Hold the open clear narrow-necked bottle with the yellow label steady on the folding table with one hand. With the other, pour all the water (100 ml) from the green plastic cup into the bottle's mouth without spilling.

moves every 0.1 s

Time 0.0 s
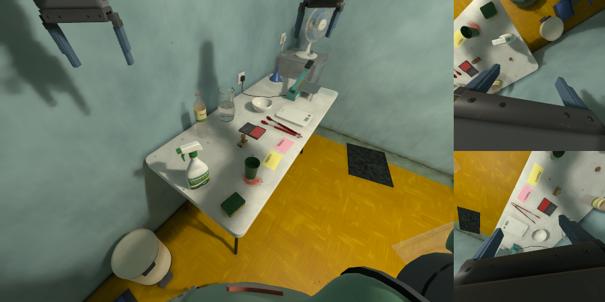C547 R577542428500600500401500488110e651507326 L428540355500600500401500488110e328504280

R500498498500500500482 L499499498500500500478
R499500497499501501500 L499503498501501499500
R498502495498503502500 L497509498503501497500
R496506491497505503500 L494517499505502495500
R495510488495507504500 L491525499507503493500
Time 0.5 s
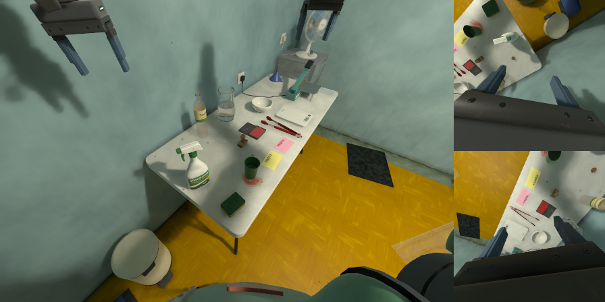C547 R576544426496600497400496493092e652509326 L426545355505600505401505490088e324508277

R493516484494510506500 L489533499510503491500
R492521481492512507500 L488540501512504490500e478536475
R493526478491513508500 L489544503514505489500e478538471
R493530477491513509500 L490544505514505488500e480539470
R494533476492513509500 L491544507514504488500
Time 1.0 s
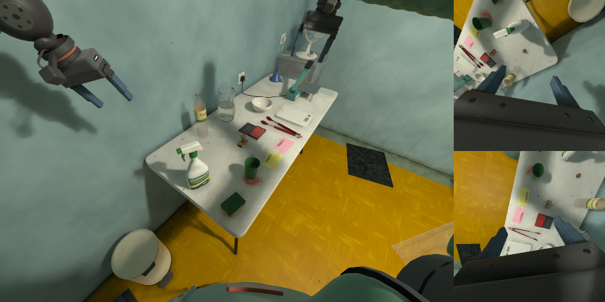C547 R573558416481597485403483517092e658516324 L421568357525593526403526502088e313527262

R494535476491513508500e511520495 L492544509514504488500
R494537476491513508500e511521495 L493544511515504488500
R493538476491513509500e512521493 L493543514515503489500
R493540475491513509500 L495542516515503489500
R494542475491513509500 L497542518515503489500
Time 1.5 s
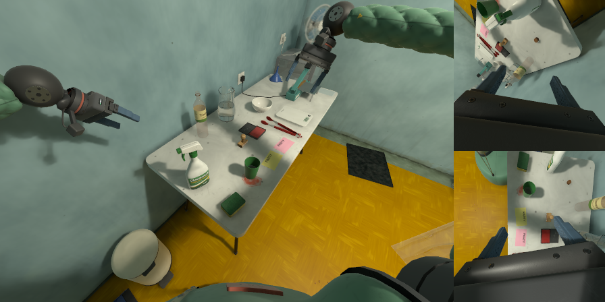C547 R569579404462589476413474543092e667528317 L418591365545576546411543517088e307545248

R494543476491513508500 L499541521515503489500
R494543477492513508500e511521490 L500539523515503489500
R494545477492513509500e511521489 L501540526516502489500
R494542478492513509500e510520489 L503537528516501490500
R494544477491513508500 L506536532516501491500e507515532
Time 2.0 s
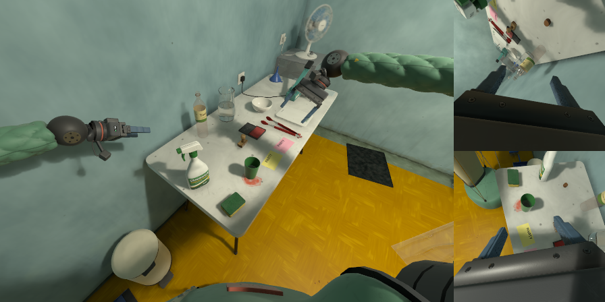C547 R565603392443578475431471566092e675539309 L418612379560551562421551534088e307554248

R493543478491513508500 L508534536516501491500e509519538
R494536483493510507500 L510527532514501493500e509524535
R496524488495507505500 L509518522510500495500
R497517490496506503500 L507510516507500497500
R497513492498505503500 L505507514506499498500
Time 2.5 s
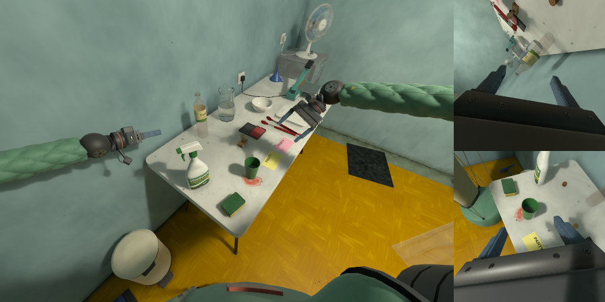C547 R563619385432569476445473579092e679547304 L422624392565532569427551546088e310568259

R497514492498504503500 L506507514506499498500
R497514492497504503500 L507510515506499497500
R496516492496506503500 L509508519506499498500
R496518492496506504500 L511507520507499499500
R496519492496506504500 L512506520507499499500
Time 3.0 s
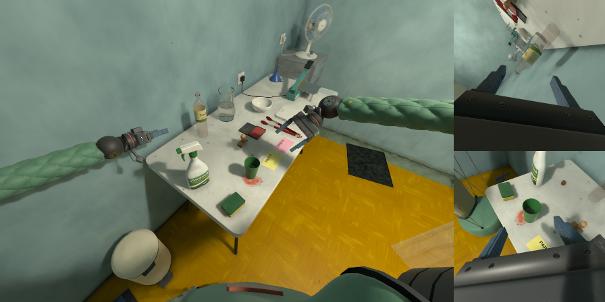C547 R561628381426563479454475585092e680552302 L426629402565522573428547550088e314587263

R496519492496507504500 L512506520507499499500
R494525489494509505500 L519505528509498501500
R492532487493511507500e499514502 L526505536511497503500
R491536487492513508500e498515503 L532504539510497507500
R490534489491513508500 L533502539509497512500
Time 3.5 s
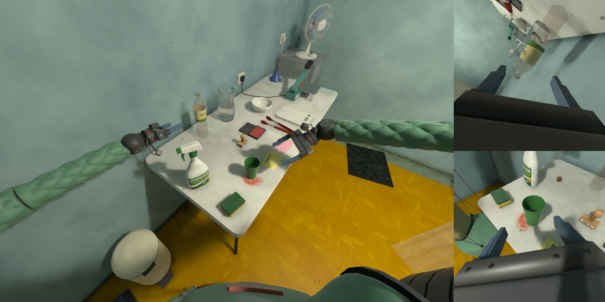C547 R557644376416552487474482595092e681558300 L439632419561514578423534555088e328613273

R489531490491513508500 L531501535506497516500
R488530491492513508500 L529505529503497518500
R488524494493512508500 L521506523501497517500
R489519496493511507500 L515509516499498515500
R490514498494509506500 L509509512498499512500
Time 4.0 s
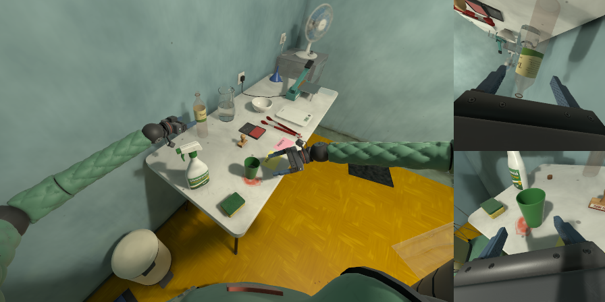C547 R551658373408539499497495600092e680568300 L450636433552528580415508552088e341622288

R492510499495508504500 L506509509498500510500
R493506499497506503500 L504507506499500508500
R495503499498504503500 L503506503499500506500
R497502499 L501503501
R499500499499501500500 L500500500
